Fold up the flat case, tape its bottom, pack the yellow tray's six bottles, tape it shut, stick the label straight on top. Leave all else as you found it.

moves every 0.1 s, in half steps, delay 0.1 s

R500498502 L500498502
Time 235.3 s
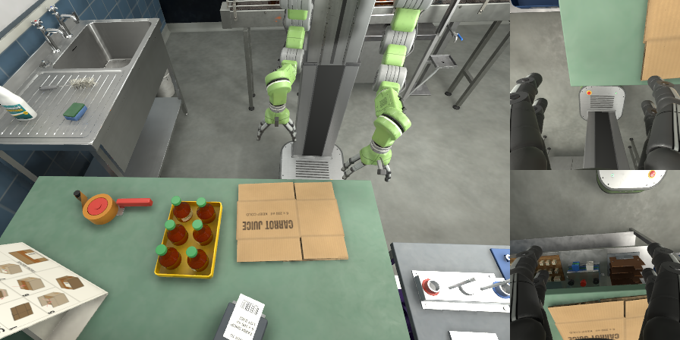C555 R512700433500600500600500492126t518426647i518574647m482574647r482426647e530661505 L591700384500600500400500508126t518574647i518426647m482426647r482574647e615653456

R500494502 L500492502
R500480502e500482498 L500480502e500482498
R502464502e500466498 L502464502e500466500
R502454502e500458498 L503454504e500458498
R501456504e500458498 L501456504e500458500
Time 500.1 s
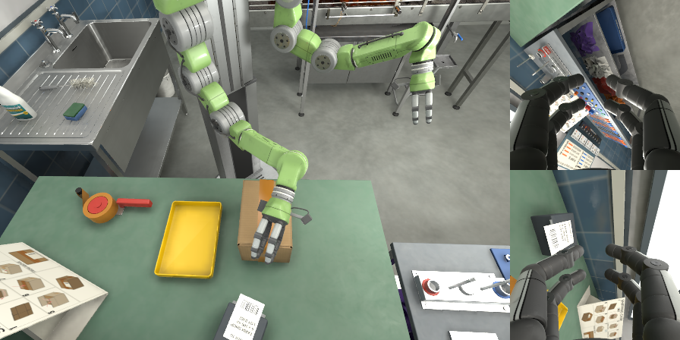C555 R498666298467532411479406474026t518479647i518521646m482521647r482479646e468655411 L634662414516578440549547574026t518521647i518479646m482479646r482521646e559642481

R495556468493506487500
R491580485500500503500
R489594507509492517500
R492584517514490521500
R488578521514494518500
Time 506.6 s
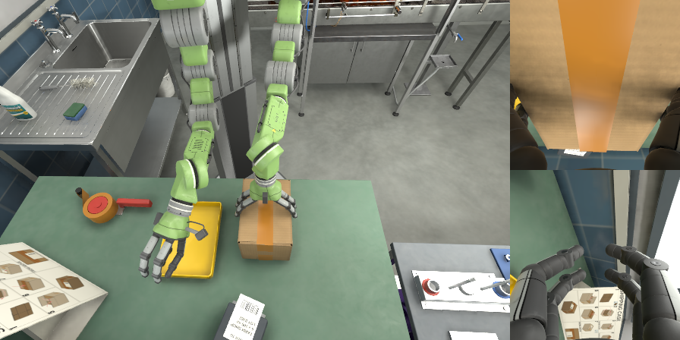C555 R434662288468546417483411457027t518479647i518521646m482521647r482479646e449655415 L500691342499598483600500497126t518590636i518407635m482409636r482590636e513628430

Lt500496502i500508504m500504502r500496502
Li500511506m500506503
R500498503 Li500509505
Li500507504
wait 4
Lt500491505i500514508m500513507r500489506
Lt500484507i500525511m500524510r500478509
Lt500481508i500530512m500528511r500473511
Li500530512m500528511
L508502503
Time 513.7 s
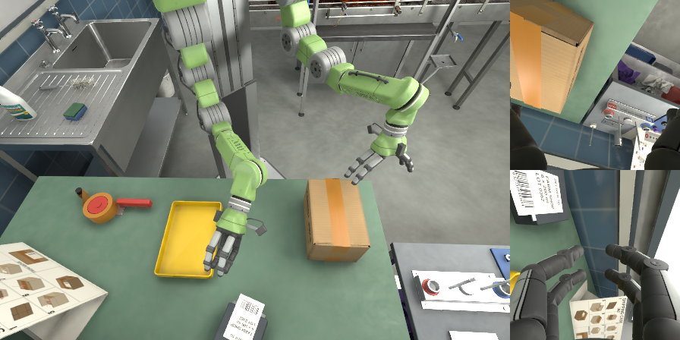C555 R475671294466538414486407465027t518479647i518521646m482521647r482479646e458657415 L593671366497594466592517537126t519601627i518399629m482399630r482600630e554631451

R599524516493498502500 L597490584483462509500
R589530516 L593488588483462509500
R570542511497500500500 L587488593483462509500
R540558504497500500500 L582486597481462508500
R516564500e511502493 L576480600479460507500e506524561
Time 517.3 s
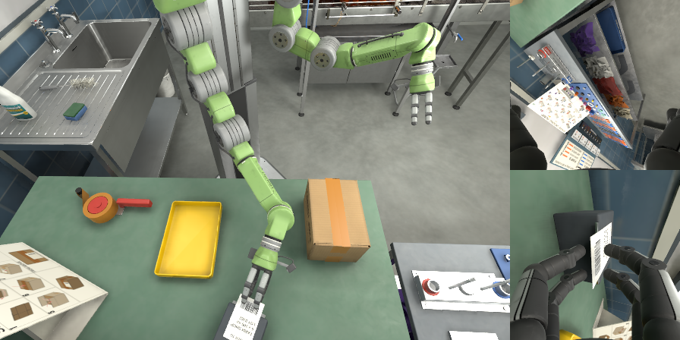C555 R489706280465533412488406469019t518483647i518518647m482517647r482482646e473654395 L634662412516579440549546574126t519601627i518399629m482399630r482600630e558640481

Rt500505500i500495500m500495500r500505500
Rt500505500i500495500m500495500
Rt500505500i500495500m500495500r500505500
Rt500505500i500495500m500495500r500505500
Rt500505500i500495500m500495500r500505500
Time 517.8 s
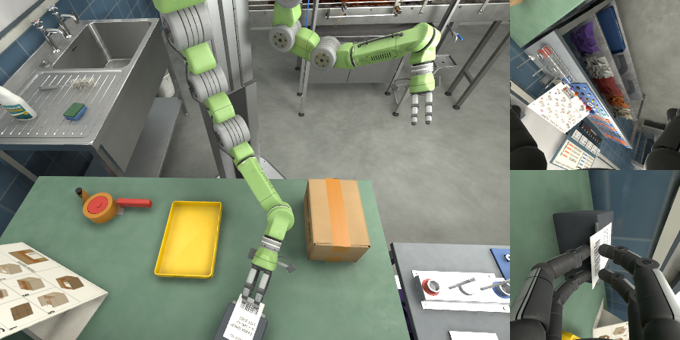C555 R489706280465533412488406469005t518490647i518511647m482510647r482488646e473654395 L634662412516579440549546574126t519601627i518399629m482399630r482600630e558640481

Rt501505500i500495500m500495500r500505500
Rt501504500i500495500m500495500r500505500
Rt500501500i500499500m500499500r500505500
Rt500506497i500491496m500491496r500508497
Rt500512493i500483490m500483490r500515491
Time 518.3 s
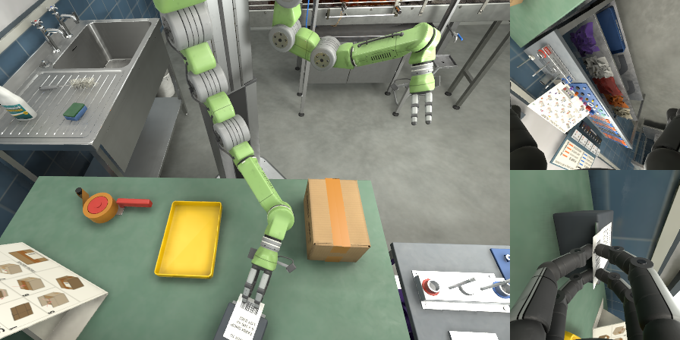C555 R489705280465533412488406469000t518494647i518508647m482507647r482493647e473654395 L634662412516579440549546574126t519601627i518399629m482399630r482600630e558640481

Rt500516491i500477487m500476486r500521488
hold
R499500502m500478488r500519489
L499498502
hold
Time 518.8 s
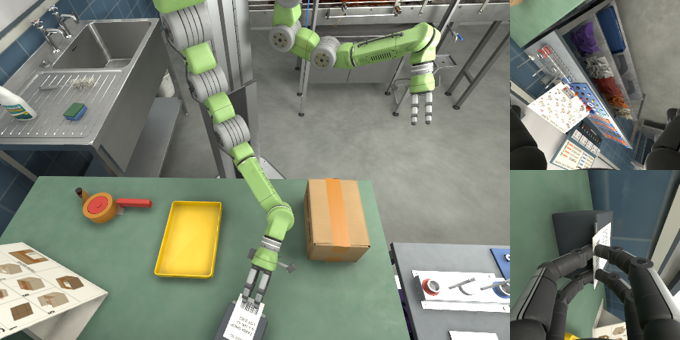C555 R489705279465533412488406469000t518495646i518506646m482506646r482495646e473654394 L633662412516579440549546574126t519601627i518399629m482399630r482600630e558640481

hold
R501496506
R501488511
R505478519
R509464530
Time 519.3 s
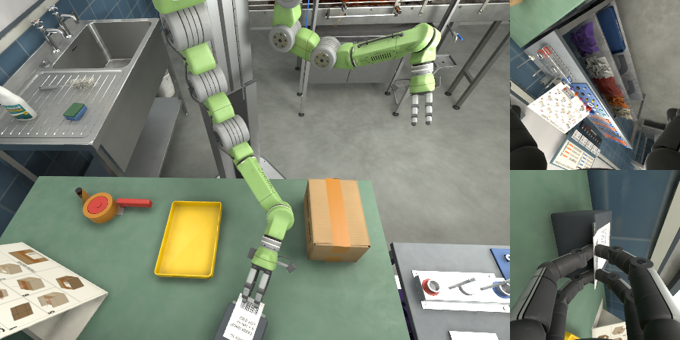C555 R490703282466534412488406469000t518495646i518506646m482506646r482495645e472655397 L633662412516579440549546574126t519601627i518399629m482399630r482600630e558640481

R509450530
R509444530
R511438529
R511430529
R513422533
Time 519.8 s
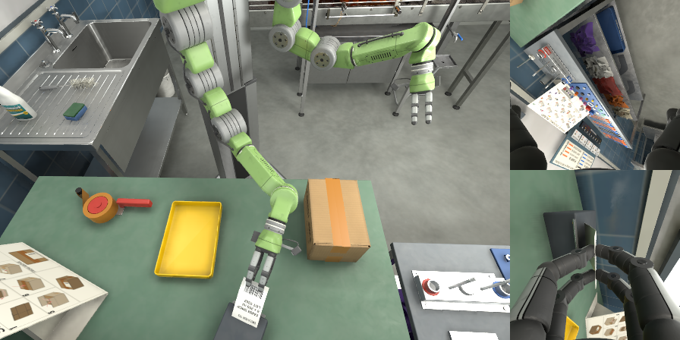C555 R493688289466534412488406469000t518495646i518506646m482506646r482495645e469656406 L634662413516579440549546574126t519601627i518399629m482399630r482600630e558640481

R518418539
R531422545499498502500
R550432549496496502500
R574446555496494502500
R590456557496492502500
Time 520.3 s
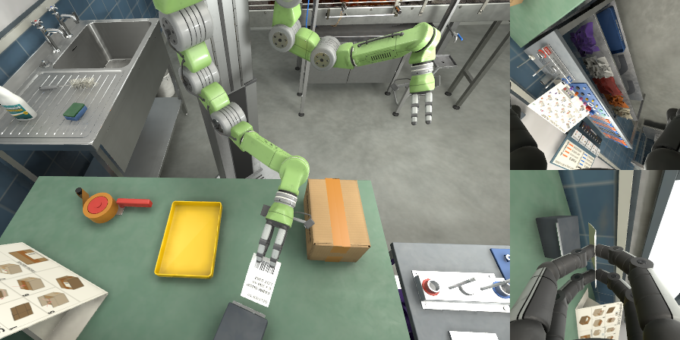C555 R505669302469532411490405470000t518495646i518506646m482506646r482495645e470655412 L633662413516579440549546574126t519601627i518399629m482399630r482600630e558640481

R594464561496492502500
R595464567496490502500
R591466571496490502500r500518490
R586466575496488502500
R584470578497488500500
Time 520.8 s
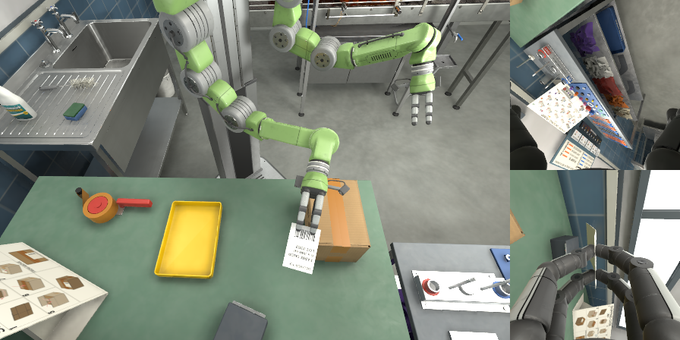C555 R531660320477528407494404473000t518495646i518506646m482506646r482495645e479653417 L634662412516579440549546574126t519601627i518399629m482399630r482600630e558640481

R583474582498488499500
R582478584500486500500
R580482586500486500500
R579490587501484498500
R573496585504484498500
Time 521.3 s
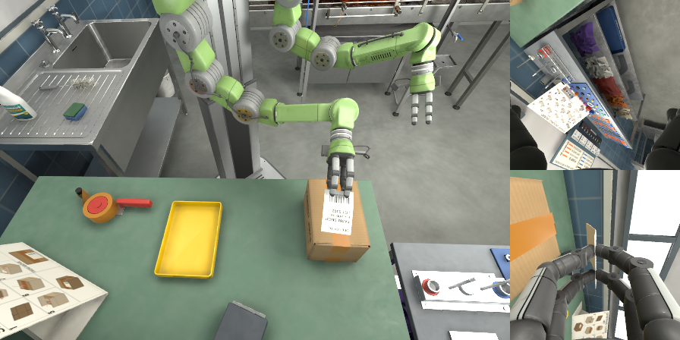C555 R555655343489528404498404473000t518495646i518506646m482506646r482495645e488650424 L634662413516579440549546574126t519601627i518399629m482399630r482600630e558640481

R559500571504486498500
R541502552504490498500
R517502526503494500500
hold
R497498498
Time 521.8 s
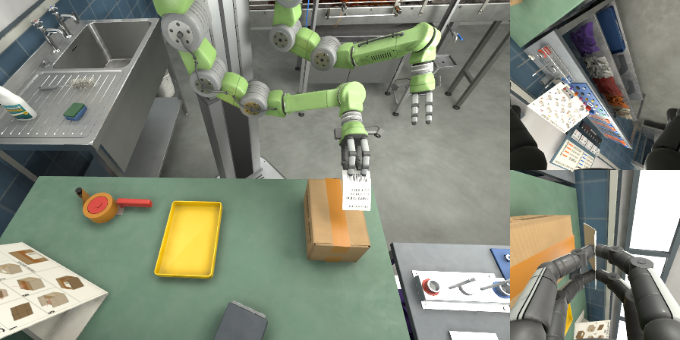C555 R565655355497530405500405470000t518495646i518506646m482506646r482495645e491648428 L634662413516579440549546574126t519601627i518399629m482399630r482600630e558640481

hold
R497498500m501478487r501517491
hold
hold
R496498499
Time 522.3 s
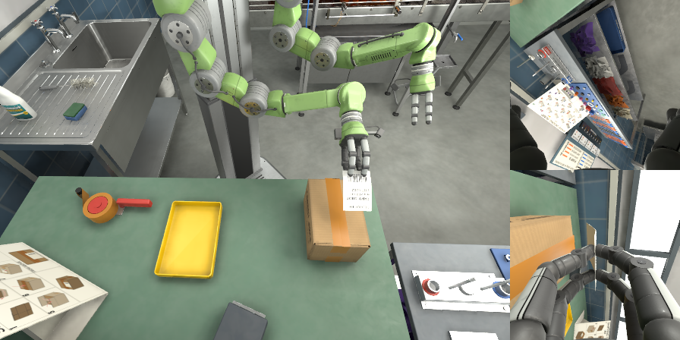C555 R565655355497530405500405470000t518495646i518506646m482505646r482495645e491648428 L634662413516579440549546574126t519601627i518399629m482399630r482600630e558640481

hold
hold
hold
R497516495
R494534488501500498500
R494554482
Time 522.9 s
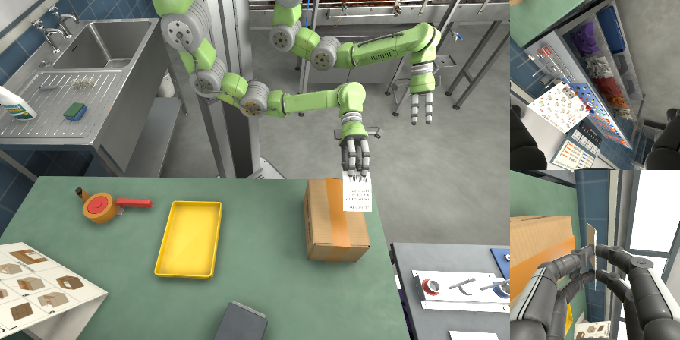C555 R565658354497530405499405470000t518495646i518506646m482505646r482495645e491649427 L634662413516579440549546574126t519601627i518399629m482399630r482600630e558640481

R494566478503498500500
R495556483504498501500
R496542492506500499500
R497530500510500497500
R496524505514500498500
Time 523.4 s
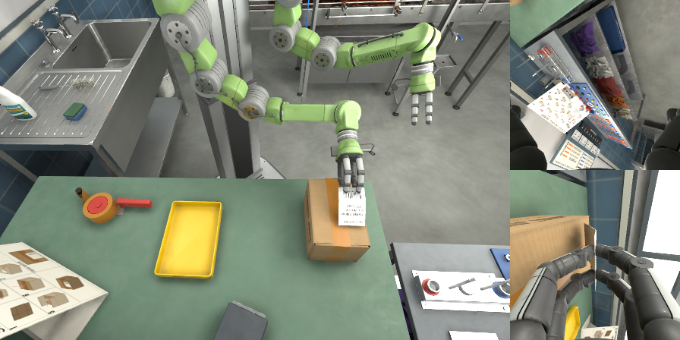C555 R564672350497534406499406466000t518495646i518506646m482505646r482495645e490651426 L634662412516579440549546574126t519601627i518399629m482399630r482600630e558640481

R497520508520500500500
R497518508526500500500
R498514503531500499500
R497514500534500499500
R497508500537500498500
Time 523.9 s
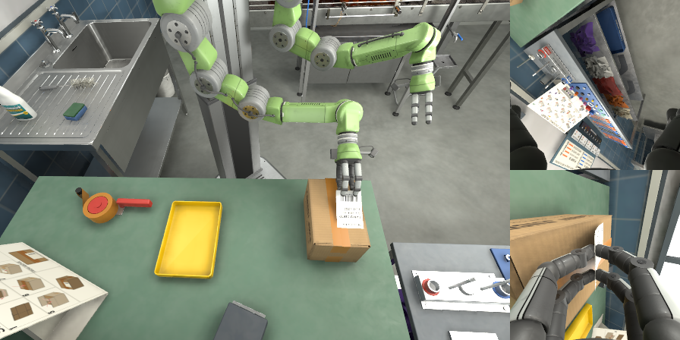C555 R564678351497554416499416446000t518495646i518506646m482505646r482495645e491649423 L634662413516579440549546574126t519601627i518399629m482399630r482600630e558640481

R497508498540500498500
R497504495540500498500
R495500493540500498500
R495498493538500500500
R496498492538500500500
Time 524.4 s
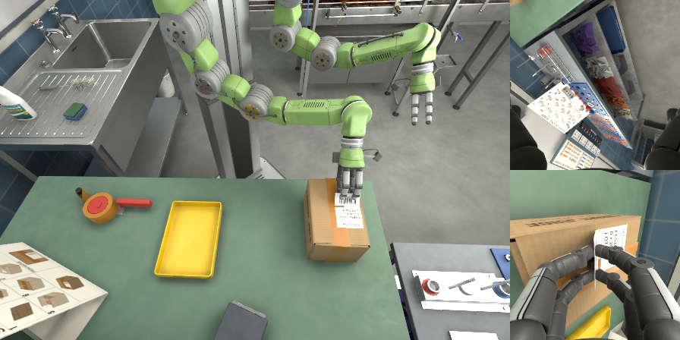C555 R564680350498582443498443418000t518495646i518506646m482505646r482495645e494642416 L634662412516579440549546574126t519601627i518399629m482399630r482600630e558640481

R496498492540500498500t499514493i501478488m501478488r501518491
R496498489540500498500
R497500488540500498500
R496502489538500500500
R495504491531500499500
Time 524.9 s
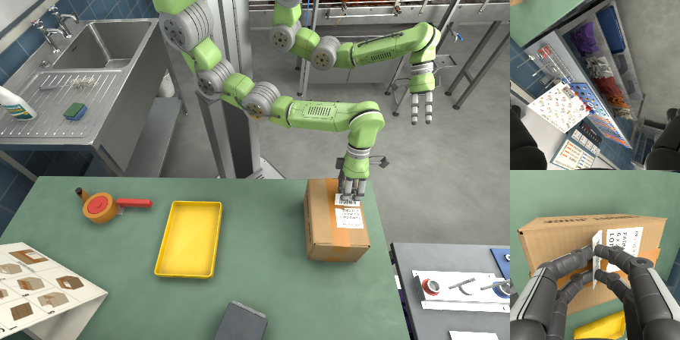C555 R564679349500596471497471404000t518495646i518506646m482505646r482494646e499631404 L634662413516579440549546574126t519601627i518399629m482399630r482600630e558640481

R496504492526500500500t500511495i501483492m501484492r501514493
R495506493523502500500t500504498i500494498m500494498r500505498
R497508495523502500500t500499500i500501500m500501500r500499500
R497510495520500500500t500499500r500499500
R497512495516500500500t500499500i500503500m500502500r500499500
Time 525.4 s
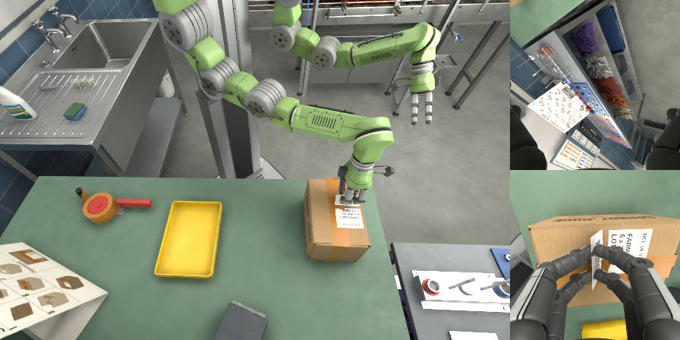C555 R564679348500600493497493400000t518493647i518506646m482506646r482492646e501623396 L634662413516578440549546574126t519601627i518399629m482399630r482600630e558640481

R495514496510500500500t500498500i500503500m500503500r500499500
R495516496t500494500i500506500m500507500r500495500
R495518496t500487499i500512500m500513500r500488500
R495518496t501480500i500516501m500517501r500480501
R495514496t501475499i500519501m500519501r500475500
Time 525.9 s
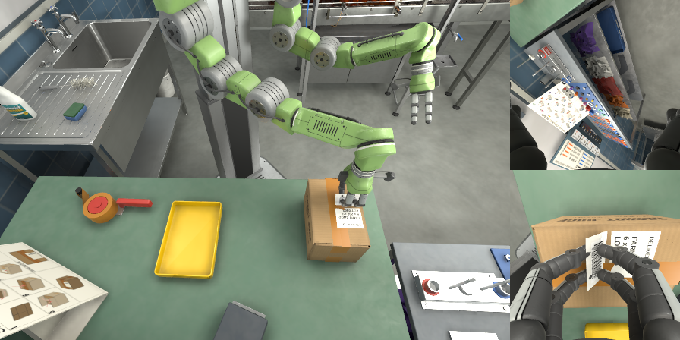C555 R564681348500600500497500400016t518483646i518515646m482515646r482483646e502622394 L634662413516579440549546574126t519601627i518399629m482399630r482600630e558640481

R496506499t501472498i500519501m500519501r500472498
R495502506t500470496i500523500m500520500r500469496
Rt500472497i500525500m500522500r500470496
R496502515t500492500i500522499m500519499r500474496
R499500512t500507503i500508500m500510500r500496501
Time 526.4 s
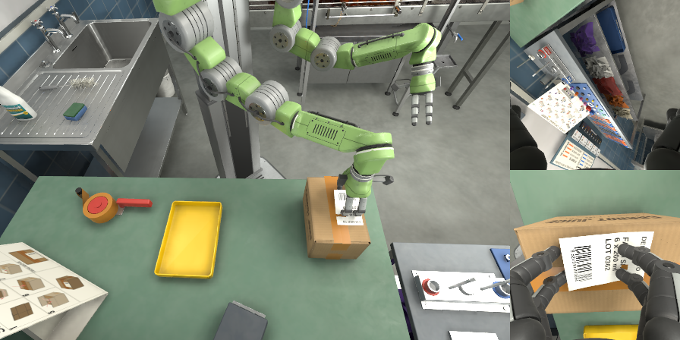C555 R564683347500600499497499400085t519443643i518544646m482542647r482446644e501623395 L634662412516579440549546574126t519601627i518399629m482399630r482600630e558640481

R499500507t500513503i500498500m500501500r500511503
R496500505i500494501m500496501r500515504
R496500505m500495500r500511502
R497498508t500502501i500497500r500506501
R495496509i500497500m500496500
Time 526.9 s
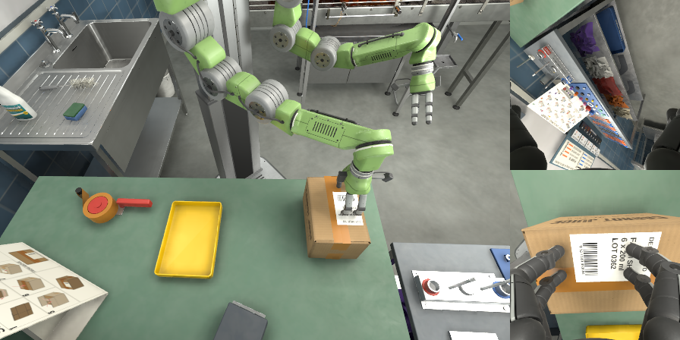C555 R564683349500600499497499400075t519455646i518546647m482546647r482454646e501623396 L634662412516579440549546574126t519601627i518399629m482399630r482600630e558640481

R497490508m500499500
R499484502
R497482495
R495484481
R495490468i500501500
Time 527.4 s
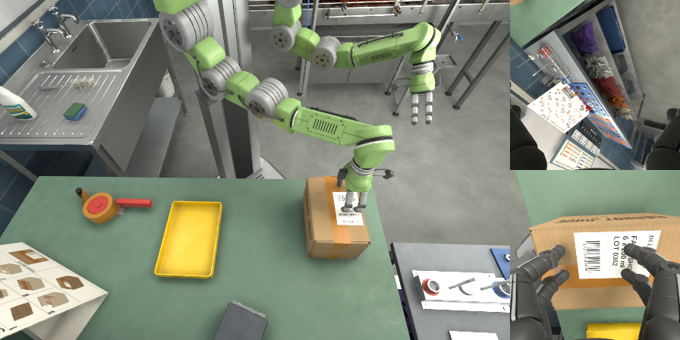C555 R564680349500600499497499400072t519456647i518544647m482544646r482456646e502621395 L634662413516579440549546574126t519601627i518399629m482399630r482600630e558640481

R494498462
R496504464
R496510476
R496512489
R495514496
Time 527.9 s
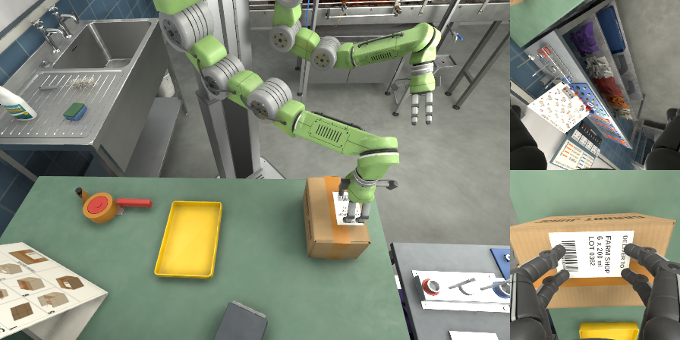C555 R564681341500600500497500400072t519456647i518544647m482544646r482456646e503619390 L634662412516579440549546574126t519601627i518399629m482399630r482600630e558640481

R497510500
R496508502
R496506502
hold
hold
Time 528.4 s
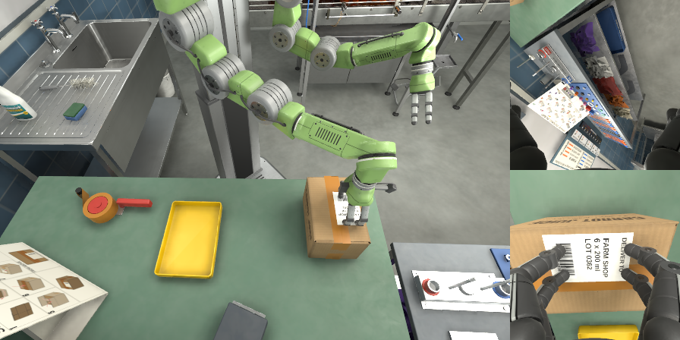C555 R564683340500600499497499400072t519456647i518544647m482544646r482456646e503619389 L634662413516579440549546574126t519601627i518399629m482399630r482600630e558640481

R496498502i500499500
R496488502498500499500r500500501
R496472505493500499500
R494460511486500502500t500497500i500503500m500503500r500497500
R481448518479498501500t500491500i500509500m500509500r500492500
R463440524476496502500t500486500i500514500m500514500r500486500
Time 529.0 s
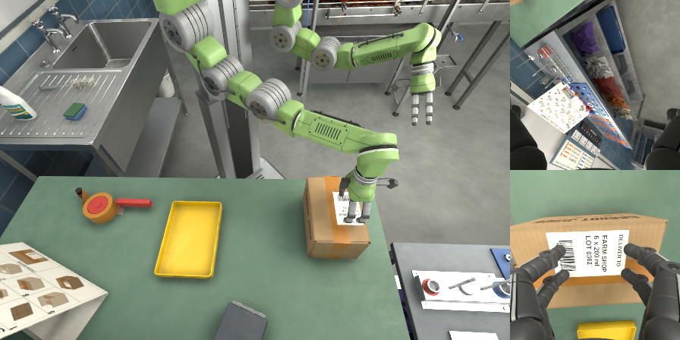C555 R563677341500600492497492400074t519455647i518545647m482545647r482455647e501621395 L634662412516579440549546574126t519601627i518399629m482399630r482600630e558640481

R432444528480490502500t500483500i500517500m500517500r500483500
R407454529485486506500t500484500i500518500m500518500r500482500e436538546
R394462529487486507500t500484500i500518500m500518500r500483500e433540544
R392464527489486507500
R394464529489486507500t500493500
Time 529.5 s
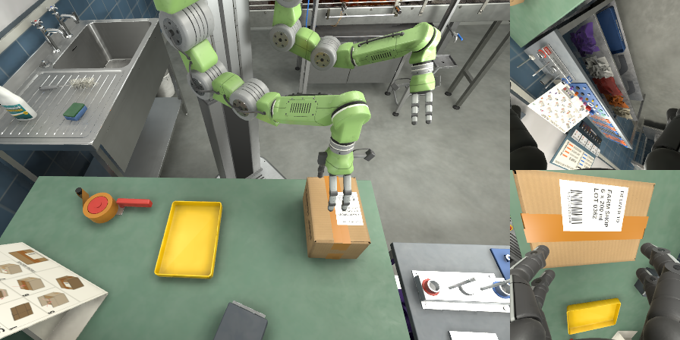C555 R543663348500597475508475404126t519430647i518571647m482571647r482429647e483632408 L634662413516579440549546574126t519601627i518399629m482399630r482600630e558640481

R394462529488486509500m500501500r500499500
R394462529488486509500t500499500
R394464529488484509500
R393464530488484509500
R397466528489486507500
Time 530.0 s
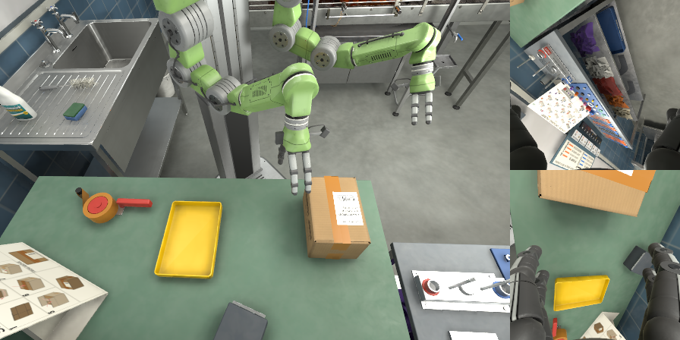C555 R515653356499593463523464410126t519425647i518575647m482574647r482426647e463636422 L634662413516579440549546574126t519601627i518399629m482399630r482600630e558640481

R416472523491490505500
R439480516493492505500
R465490509
hold
hold
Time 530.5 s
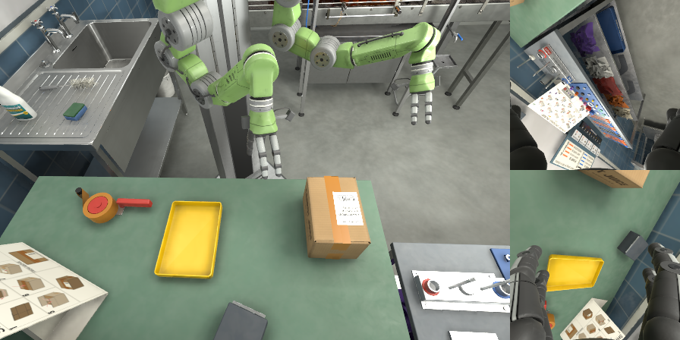C555 R498647360500590457531459414126t519425647i518574647m482574647r482426647e454637429 L633662413516579440549546574126t519601627i518399629m482399630r482600630e558640481

hold
hold
hold
R496500502
R496502502
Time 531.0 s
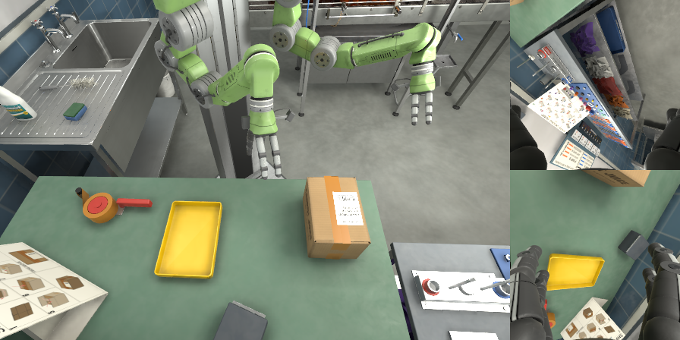C555 R498647360499590457531460414126t519425647i518574647m482574647r482426647e454637429 L634662412516579440549546574126t519601627i518399629m482399630r482600630e558640481

hold
hold
hold
hold
hold
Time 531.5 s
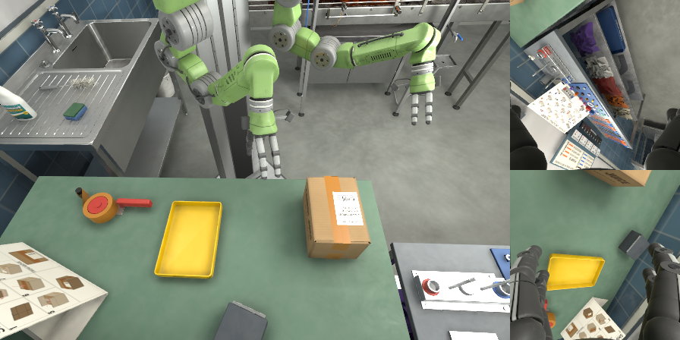C555 R498647360499591457531460414126t519425647i518574647m482574647r482426647e454637429 L634662412516579440549546574126t519601627i518399629m482399630r482600630e558640481

hold
hold
hold
hold
hold
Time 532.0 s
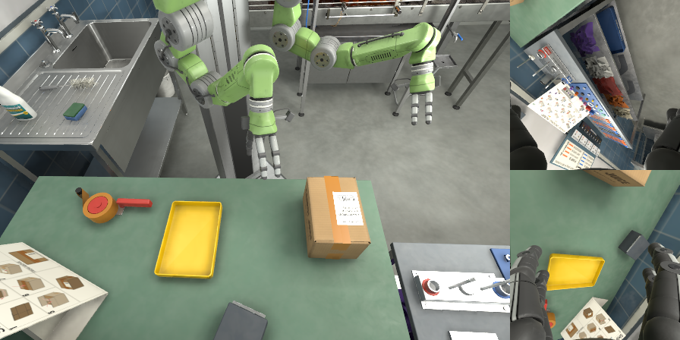C555 R498647360499590457531460414126t519425647i518574647m482574647r482426647e454637429 L634662412516579440549546574126t519601627i518399629m482399630r482600630e558640481

done
